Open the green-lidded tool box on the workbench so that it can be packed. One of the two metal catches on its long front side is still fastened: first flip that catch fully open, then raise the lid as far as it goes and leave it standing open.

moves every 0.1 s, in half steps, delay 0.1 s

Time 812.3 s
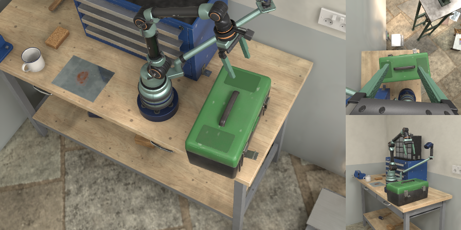C559 R527836492528595485441505420080

hold
R509510504504512498500
R525528513511528495495
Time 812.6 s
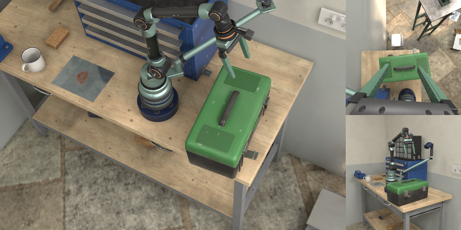C559 R527836492528595485440506420080

R539546520519552494500
R548560526526572491493
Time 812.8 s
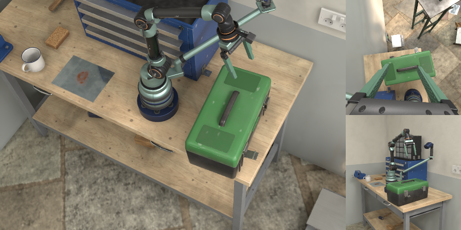C559 R531840493528595486430511429078

R548568529530588489500
R546570528532596489497
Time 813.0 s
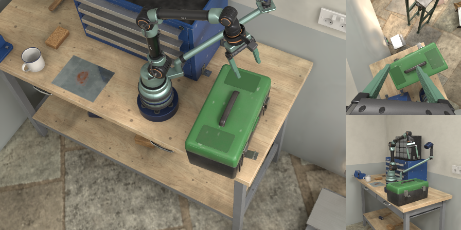C559 R536847496528595488414520453073

R543568526532600489500
R540566526531600490500
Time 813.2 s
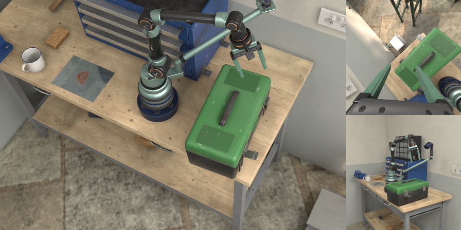C559 R540854499528595490404527489070

R537566524533602491500
R534566521532602493495
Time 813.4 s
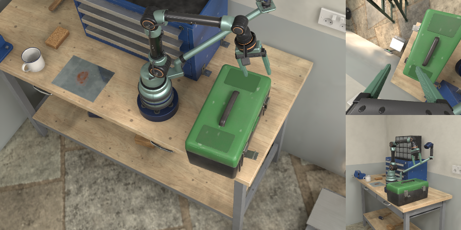C559 R544861501527596491408529527070

R532568520532602493500
R532568520530602492500
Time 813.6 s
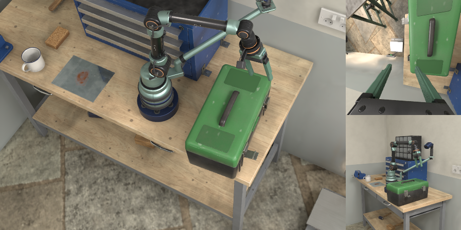C559 R548868503527596492426526562065

R532572517529602494500
R531576515529602494495
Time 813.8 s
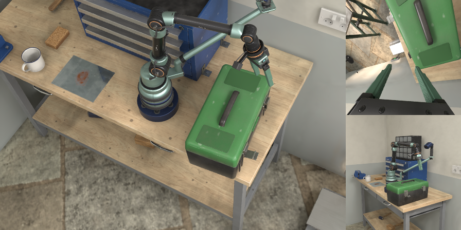C559 R551876505526596493454519587065

R531580512528600495500
R531582512526594494500
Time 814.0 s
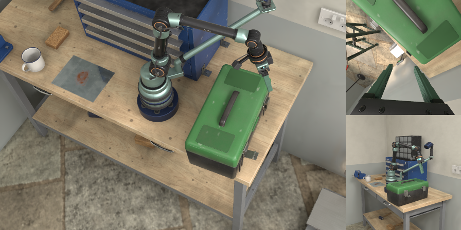C559 R554884506526596494489509599060

R526576508521578495500
R519564504515558496500
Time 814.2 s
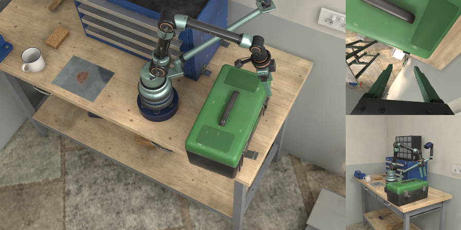C559 R557893507525597494522500598060

R512542501510536497500
R504518501504516498497
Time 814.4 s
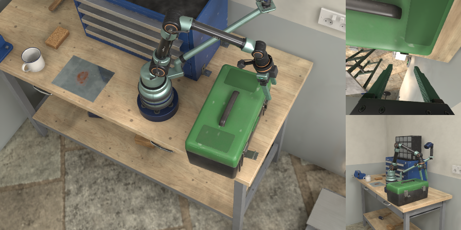C559 R559899507525597494539495592060

R502502501500504500497
R502498501500500500497
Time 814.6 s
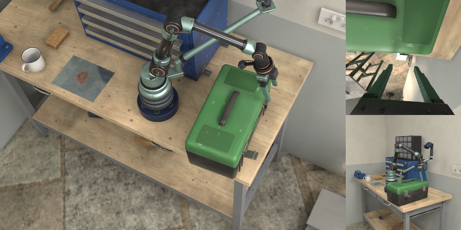C559 R559900507525597494543494590060

hold
hold
R498528503
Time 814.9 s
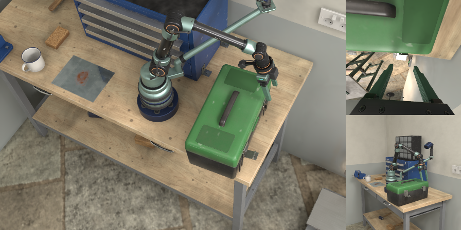C559 R560900508525597494543494590057

R495554507
R497566508
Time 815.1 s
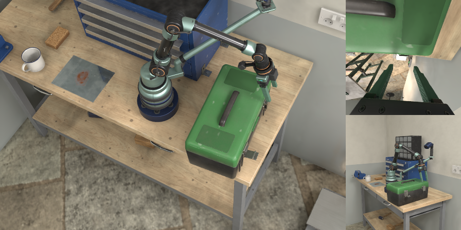C559 R559904508525597494543494590057

R501564506500498500500
R503558502
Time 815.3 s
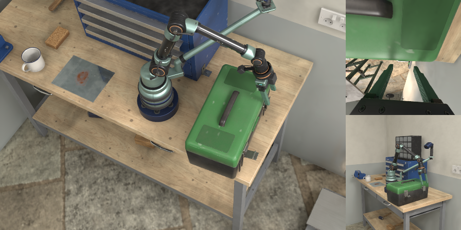C559 R559911509525597494543494590057

R503548502
R502526501
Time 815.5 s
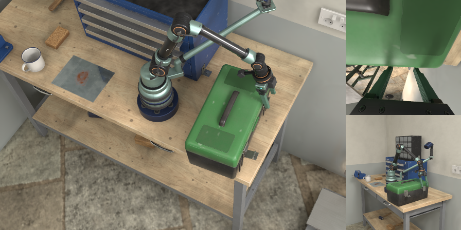C559 R559917509525597495542494590057

hold
R500500500
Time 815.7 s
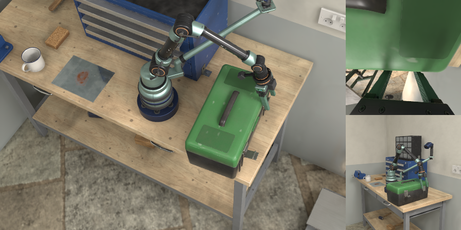C559 R560919509525597495542494590057

R500500500500500500474
hold
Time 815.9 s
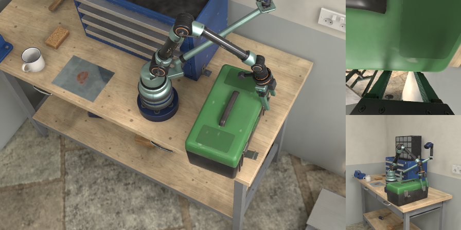C559 R560919509525597495542494590057

hold
hold
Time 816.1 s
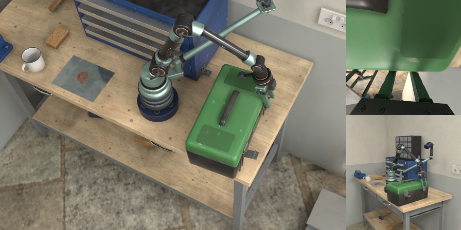C559 R559919509525597495542494590034

hold
R502500501500500500495
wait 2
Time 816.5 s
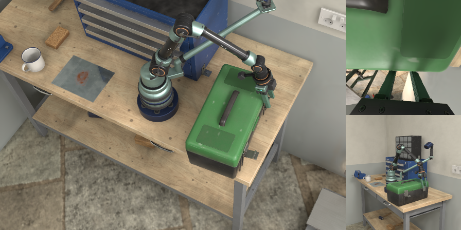C559 R559919509525597495542494590034

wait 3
R503500502
hold
hold
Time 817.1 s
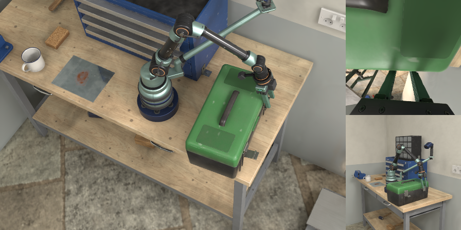C559 R560919509525597495542494590034

hold
R512504496
R523510492500500497500
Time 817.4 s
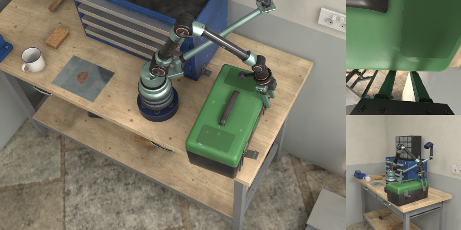C559 R560919508524597495542494590034

R527516492
R525522496499500494504
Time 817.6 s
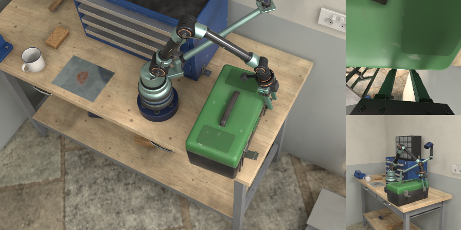C559 R563920507525597494543494590034

R521526498497500493500
R517530500497500493500
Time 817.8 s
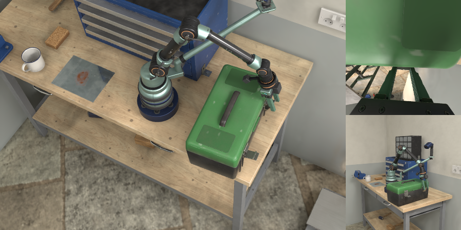C559 R565922506527596494543494590034

R512532501498498496500
R508534503500498497500
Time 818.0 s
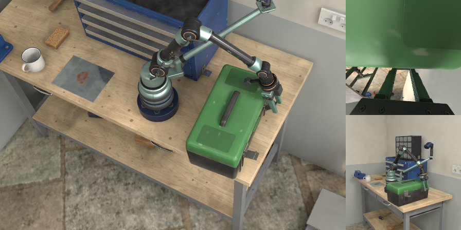C559 R567924505529595493543493590034

R502536504
R498536506500500500510
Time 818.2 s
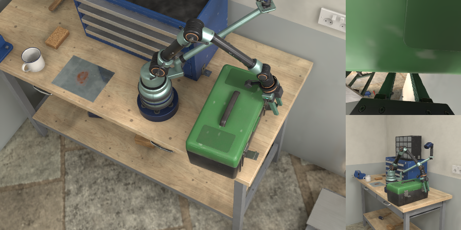C559 R568927505530595493542493590034

R497524508500502500509
hold
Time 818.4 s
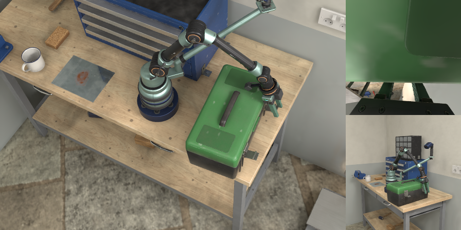C559 R568930505530595493542493590037

R500502507500500500500
R499500504
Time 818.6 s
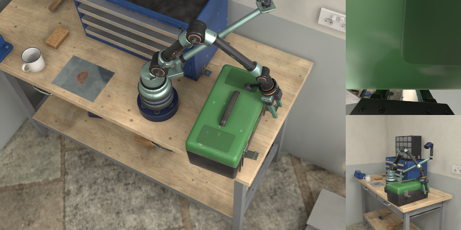C559 R567931505530595493543493590043

R494498505
R488496506
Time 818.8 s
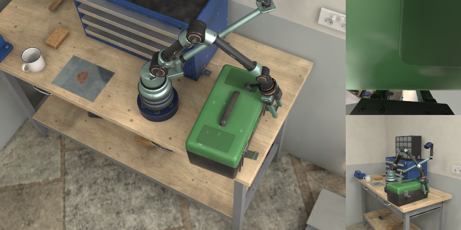C559 R567931506530595493542493590043

hold
hold
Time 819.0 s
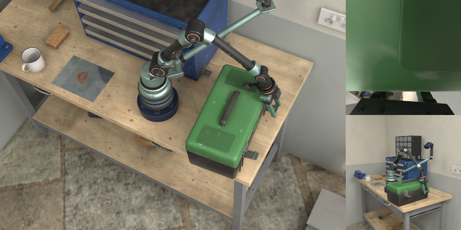C559 R566931506530595493542493590043

hold
R500500500500500500478
hold
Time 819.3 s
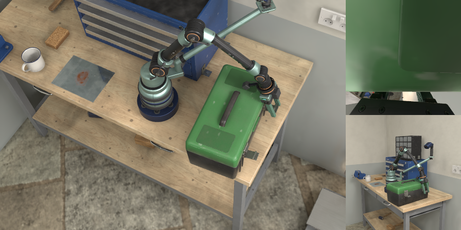C559 R566931506530595493542493590043

hold
hold
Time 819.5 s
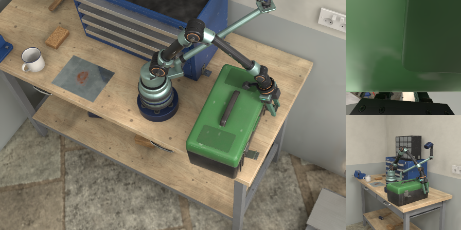C559 R566931506530595493542493590034

R502498494501506498500
R505498482503514500500
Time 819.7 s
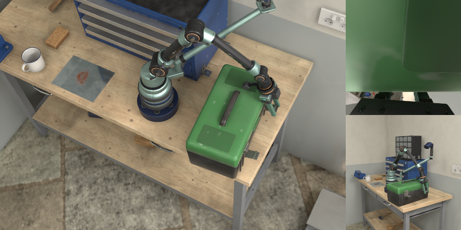C559 R566931506530595493542493590034

R510498472506520499500
R511498474506522499500
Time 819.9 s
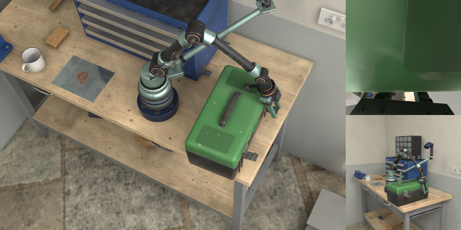C559 R566931502530595492548492587034

R510498475506524499500
R509498480505522496500
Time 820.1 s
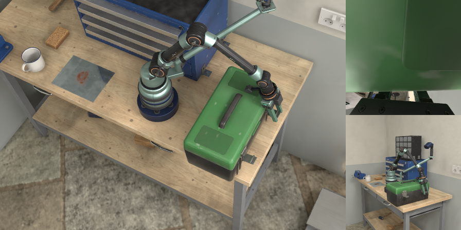C559 R567931498529595492552492585034

R510500482505520496500
R511500481504520498500
